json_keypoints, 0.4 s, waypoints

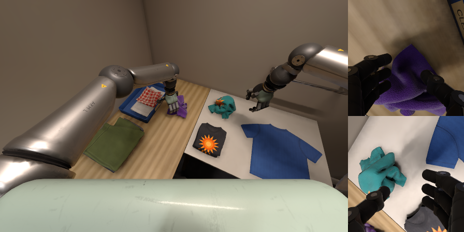R 555 -442 976, 23 -11 -97, -92 -35 -18, 47, tips 0 -33 145, 23 32 146, 0 32 147, -23 32 147. L 637 20 827, 0 -1 -100, 88 47 -1, 44, tips 0 31 145, 23 -29 146, 0 -30 147, -23 -30 146. Base. Head 0 56. Camera 127 -2 1481, 56 0 -83, 0 -100 0
{"right": {"points": [527.2, -428.0, 1091.8, 585.7, -429.9, 981.8, 523.9, -453.4, 969.8], "thumb": [0.0, -33.3, 145.0], "index": [23.0, 32.3, 146.4], "middle": [0.0, 31.5, 146.5], "ring": [-23.0, 31.6, 146.6]}, "left": {"points": [637.0, 21.4, 947.2, 664.6, 35.0, 827.0, 608.6, 4.9, 827.5], "thumb": [0.0, 31.3, 145.4], "index": [23.0, -29.4, 146.4], "middle": [0.0, -29.9, 146.6], "ring": [-23.0, -29.9, 146.2]}, "base": [0.0, 0.0, 0.000], "head": [0.001, 0.977]}

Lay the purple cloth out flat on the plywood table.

{"right": {"points": [564.0, -450.3, 1090.7, 623.9, -452.3, 981.4, 562.3, -478.3, 969.2], "thumb": [0.0, -33.7, 145.0], "index": [23.0, 31.7, 146.2], "middle": [0.0, 31.6, 146.4], "ring": [-23.0, 31.8, 146.5]}, "left": {"points": [649.7, 19.8, 909.0, 673.3, 33.5, 787.8, 616.9, 3.2, 790.3], "thumb": [0.0, 31.5, 145.5], "index": [23.0, -29.6, 146.3], "middle": [0.0, -30.4, 146.6], "ring": [-23.0, -29.6, 146.1]}, "head": [-0.001, 0.977]}
